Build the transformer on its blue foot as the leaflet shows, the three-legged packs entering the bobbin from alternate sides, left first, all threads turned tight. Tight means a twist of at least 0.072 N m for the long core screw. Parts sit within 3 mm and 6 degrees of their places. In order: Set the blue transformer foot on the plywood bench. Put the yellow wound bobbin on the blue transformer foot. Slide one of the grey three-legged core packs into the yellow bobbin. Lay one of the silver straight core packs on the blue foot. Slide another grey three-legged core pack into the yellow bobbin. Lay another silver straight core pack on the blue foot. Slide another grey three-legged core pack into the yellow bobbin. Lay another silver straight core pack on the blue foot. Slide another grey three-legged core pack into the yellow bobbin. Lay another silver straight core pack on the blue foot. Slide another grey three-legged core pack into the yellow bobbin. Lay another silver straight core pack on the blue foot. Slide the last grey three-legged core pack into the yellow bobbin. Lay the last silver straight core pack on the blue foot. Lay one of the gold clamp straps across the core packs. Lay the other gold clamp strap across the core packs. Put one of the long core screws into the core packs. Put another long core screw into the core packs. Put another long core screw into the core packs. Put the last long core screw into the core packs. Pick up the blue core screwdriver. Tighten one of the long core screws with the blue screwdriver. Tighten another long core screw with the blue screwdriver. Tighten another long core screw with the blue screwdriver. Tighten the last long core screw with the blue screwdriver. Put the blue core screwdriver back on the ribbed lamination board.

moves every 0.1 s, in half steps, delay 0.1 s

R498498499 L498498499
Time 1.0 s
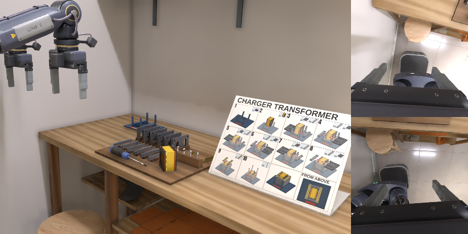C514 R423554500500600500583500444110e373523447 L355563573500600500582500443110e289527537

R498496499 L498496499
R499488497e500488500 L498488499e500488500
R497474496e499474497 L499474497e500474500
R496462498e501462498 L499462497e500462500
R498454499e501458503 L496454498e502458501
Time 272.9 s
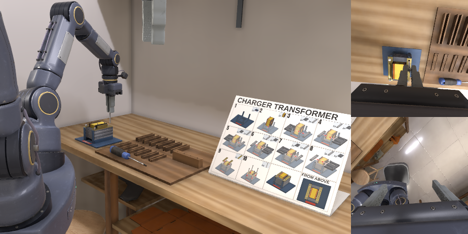C514 R490510404500600500521500402110e417479399 L431596619500600500574500433008e407496557

L498512499
L499508497
L499508497
L498508499
L496506498
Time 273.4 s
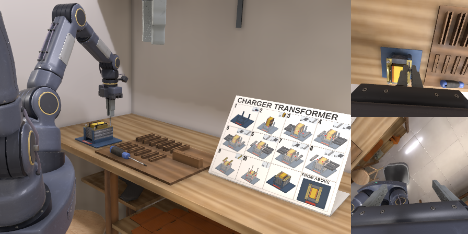C514 R490510404500600500521500402110e417479399 L431599619500600500574500433008e408497558

hold
hold
hold
L498508499
L498520499
L499532497
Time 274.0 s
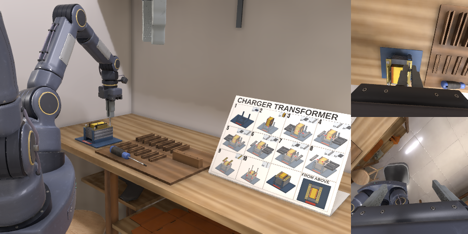C514 R490510404500600500521500402110e417479399 L431601619500600500574500433008e409498559

L499534497
L498528499
L498522499
L498514499
L498508499
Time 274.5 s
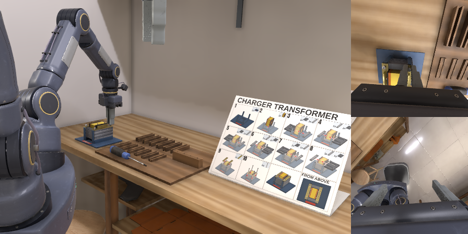C514 R490510404500600500521500402110e417479399 L431609619500600499574500433008e411501562

hold
hold
L498502499500500500510
L498502499500500500509
hold
hold
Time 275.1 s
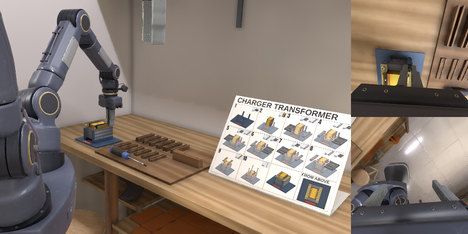C514 R490510404500600500521500402110e417479399 L431609619500600499574499433015e411501562

hold
hold
L498494499
L498484499
L498474499
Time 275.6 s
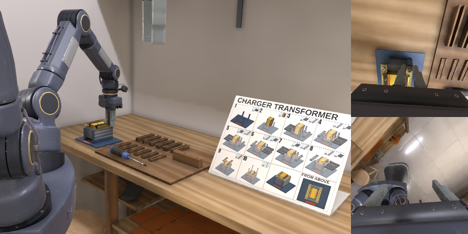C514 R490510404500600500521500402110e417479399 L431609619500600499574499433017e411501562

L499472497
L499476497
L498486499
hold
hold
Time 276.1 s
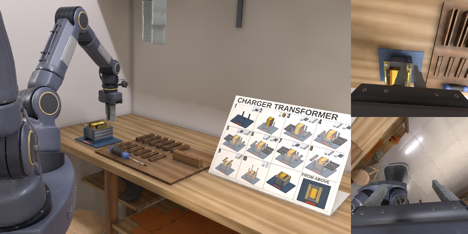C514 R490510404500600500521500402110e417479399 L431604619500600499574500433017e410499560

hold
L505490482500486500529
L513484464499470502500
L522484442501454503500
L525490427501446503500
L527496419501440503500
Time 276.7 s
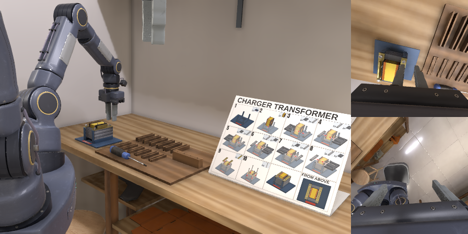C514 R490510404500600500521500402110e417479399 L435602610499600499588501453037e410494553

L526504417502438501500
L525508418502438501500
L523508419500438500500
L519508426500440500500
L516508427501438498500
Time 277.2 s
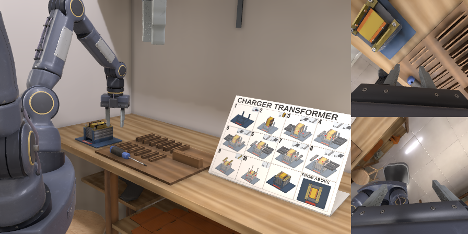C514 R490510404500600500521500402110e417479399 L441604589498600500600502507046e409489545

L516506432501438498500
L514504435501438498500
L514506440501440498500
L510506447501444498500
L508504459501456498500
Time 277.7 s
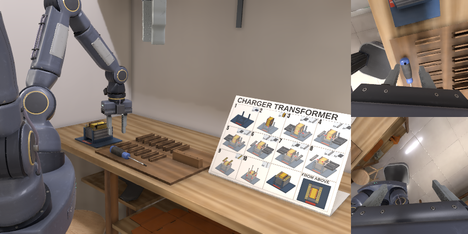C514 R490510404500600500521500402110e417479399 L446606572499600500581500559046e408487539

L506502472498468499500
L503500486498484499500
hold
hold
hold
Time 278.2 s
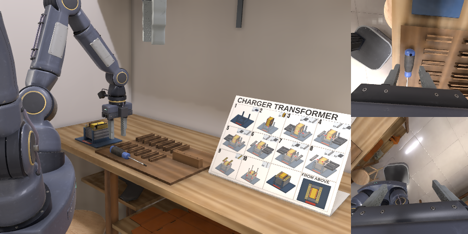C514 R490510404500600500521500402110e417479399 L447607568500600500568500573046e409486538

hold
L500526496
L501552494
L500560496
L499554497
L499550497e539526525
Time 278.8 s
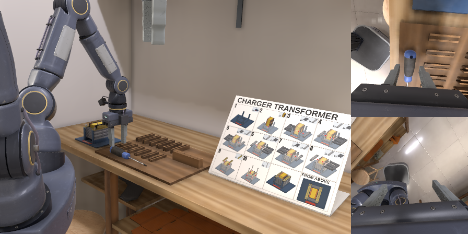C514 R490510404500600500521500402110e417479399 L448617567500600500568500573046e420491542

L498542499e530524525
L498524499
L498506499
hold
hold
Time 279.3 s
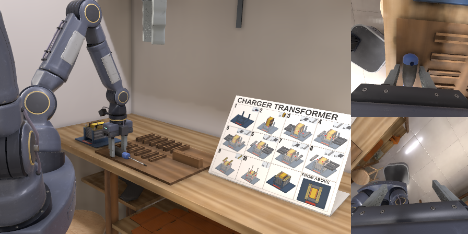C514 R490510404500600500521500402110e417479399 L447624567500600500568500573046e424494546

L498498499500500500460
L498498499500500500460
L498498499501500498460
hold
L498500499500500500461
hold
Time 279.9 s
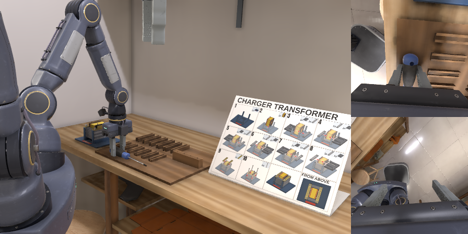C514 R490510404500600500521500402110e417479399 L447624567500600500568500573033e423494546

hold
hold
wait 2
L500472500
L504446502504500502500
L518436514510500510500
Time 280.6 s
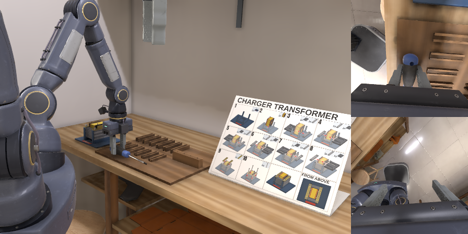C514 R490510404500600500521500402110e417479399 L448619567500600501568500573033e420491543

L537444529520500522500
L562440545533498536500
L576432552542498545500
L581424548546500550500e612536430
L577422534546500550500e608548433
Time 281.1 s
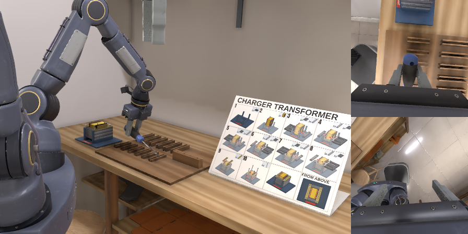C514 R491510404500600500521500402110e417479399 L464602578468590529568500574033e438493528

L579426522548500550500e611564432
L577438509544500546500e606578437
L566460499534500538500e588578450
L548478494524500527500e563566468
L525492495514500516500
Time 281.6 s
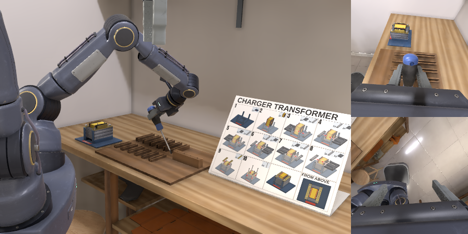C514 R490510403500600500521500402110e417479399 L483588580440558555567500574033e461511513

hold
L497500501
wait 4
L497500501
hold
hold
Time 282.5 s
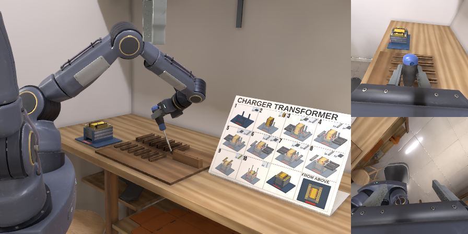C514 R490510403500600500521500402110e417479399 L483588580439556556567500574033e463513513

hold
L506502492499500497506
L516506483496500495500
L519502481490502488500
L517496482484500483500
L518492478476500473506
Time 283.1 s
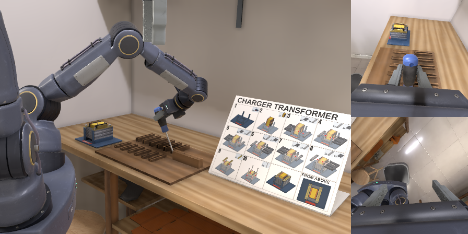C514 R490510403500600500521500402110e417479399 L487589576443563553568500574033e461511513

L523492478471500469500
L524492476469500465500
L527492476467500464506
L528494472467500464500
L528498472468500462500
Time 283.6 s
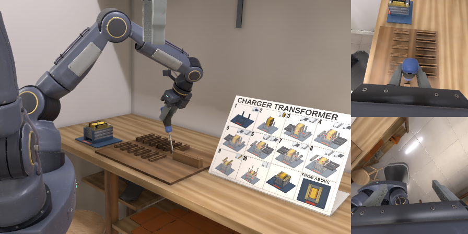C514 R490510403500600500521500402110e417479399 L494587570466589531568500574032e450501522

L527500471467500464500
L528504474470500466500
L526508473471500469500
L524510476473500470500
L517512482478500477500
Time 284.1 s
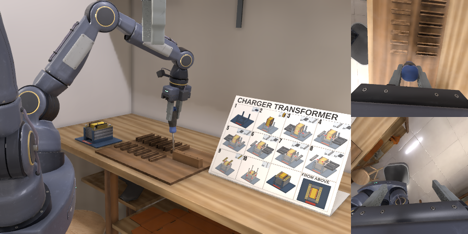C514 R490510403500600500521500402110e417479399 L501586564493600507568500574032e440496530

L510514490485500485500
L505512491491500491500
hold
hold
hold
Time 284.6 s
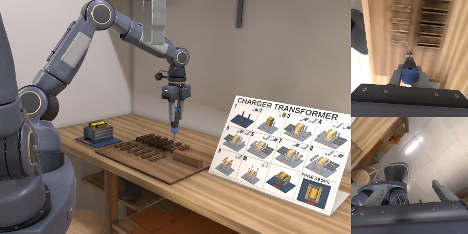C514 R490510403500600500521500402110e417479399 L503586562500600500567500574032e438495532

L495502502498500499490
L494486503
L490458506500500500500
L481432510502496501500
L449434527502478501500
L415450545501458503500
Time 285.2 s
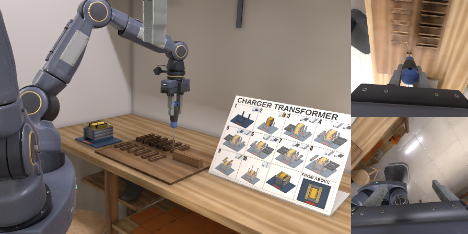C514 R490510403500600500521500402110e417479399 L500577564501600500566499576032e431491532

L394470554499446502500
L390480553499442502500
L387486551501440503500
L385486550502440501500
L382484551502440501500
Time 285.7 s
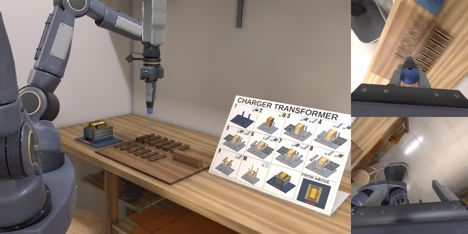C514 R490510404500600500521500402110e417479399 L472571578499600500520500598031e411485534

L382482551502442501500
L384480552499442502500
L390478550500446500500
L390478553500446500500
L387480555500446500500
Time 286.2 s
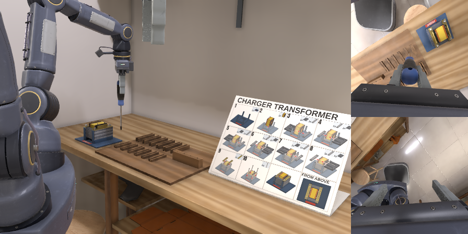C514 R490510404500600500521500402110e417479399 L443566592500600500468500595031e393484535

L390484557500446500500
L391488560502446501500
L396498563502446501500
L407506559500448500500
L424514550500456500500
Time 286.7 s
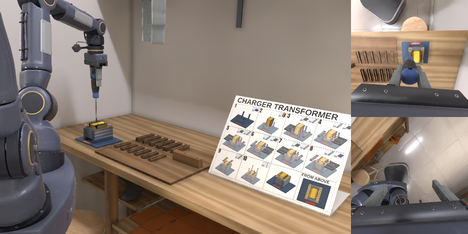C514 R490510404500600500521500402110e417479399 L414564608500600500426500567031e395484536

L449516536500470500500
L474508520502484501500
hold
L499498497
hold
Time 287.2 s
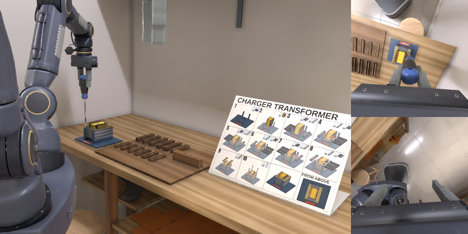C514 R490510404500600500521500402110e417479399 L405566615500600500414500552031e402486540

L499500497500504500500
L500502496501514498500
L500508496503526499500
L500510496503534499500
L499510497502532501500
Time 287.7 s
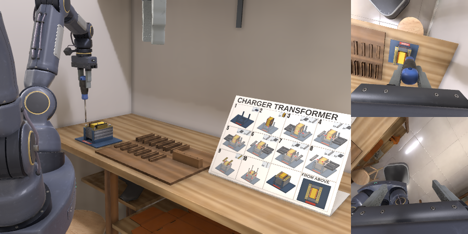C514 R490510404500600500521500402110e417479399 L405568614500600501422500563031e400486539

L499512497500520500500
L499514497500514500500
L499510497500546500500
L499504497500588500500
L499504497500610500500
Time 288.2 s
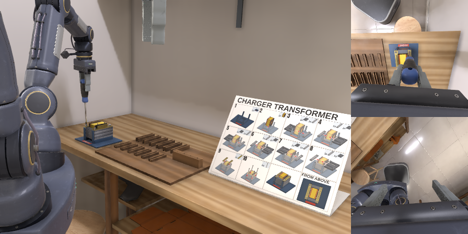C514 R490510403500600500521500402110e417479399 L406570614501600501447499585031e400486540

L499504497500614500500
L497504496500614500500
L497504496500616500500
L496504498500614500500
L498504499500614500500
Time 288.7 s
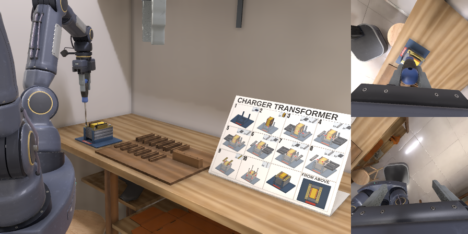C514 R490510403500600500521500402110e417479399 L406570614501600500546499589031e398486540

L498504499500614500500
L499504497500612500500
L496504498500614500500
L496504498500614500500
L496504498500616500500
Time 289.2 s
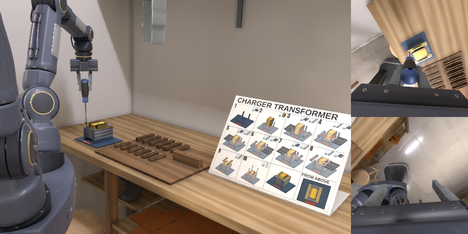C514 R490510403500600500521500402110e417479399 L405570614500600499600500506031e398486541

L498504499500612500500
L498504499500614500500
L498504499500614500500
L498504499500614500500
L498504499500614500500
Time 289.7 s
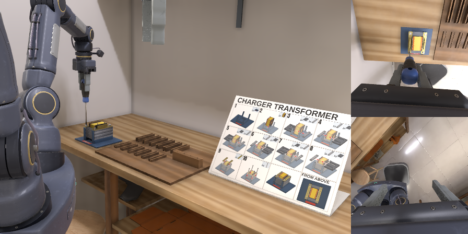C514 R490510404500600500521500402110e417479399 L405570614499600499556500417031e396486541

L498504499500614500500
L498504499500614500500
L500504500500612500500
L500504500500614500500
L500504500500614500500
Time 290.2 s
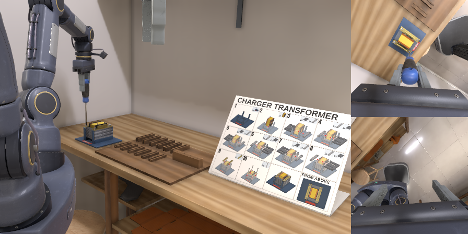C514 R490510403500600500521500402110e417479399 L405570614499600501457500410031e395486541

L500504500500612500500
L500504500500612500500
L500504500500606500500
L499504497500568500500
hold
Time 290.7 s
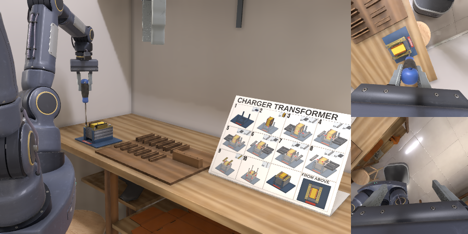C514 R490510403500600500521500402110e417479399 L405570614499600501401500484031e395486540

hold
hold
L498496499500490500500
L498490499500472500500
L498488499500436500500
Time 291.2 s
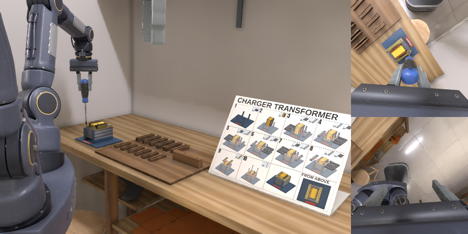C514 R490510404500600500521500402110e417479399 L405570614500600502401500484031e394486540

L497492496500404500500
L497496496500386500500
L497498496498382499500
L499498497498386499500
L497498496500384500500
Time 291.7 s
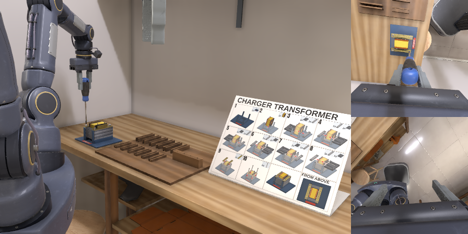C514 R490510404500600500521500402110e417479399 L405569614499600500452500412031e395486540

L499498497500384500500
L499498497500384500500
L499498497500382500500
L500498496500382500500
L500498496500386500500
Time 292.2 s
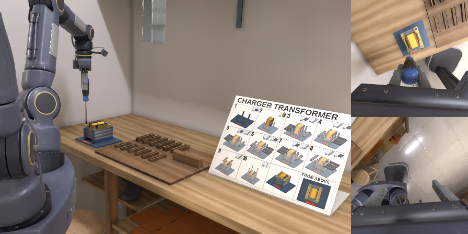C514 R490510404500600500521500402110e417479399 L405569614499600499554500416031e396486540

L499498497500386500500
L501498498500384500500
L501498498500384500500
L501498498500382500500
L501498498501382498500
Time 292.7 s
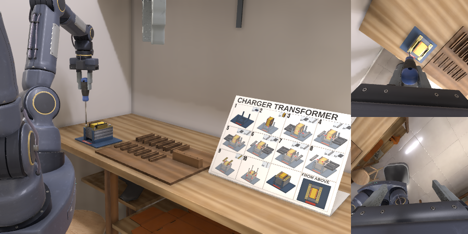C514 R490510404500600500521500402110e417479399 L405569614500600498600500505031e397486541

L500498500501384498500
L498498499500384500500
L498498499500382500500
L498498499500384500500
L500498500500384500500e511498497
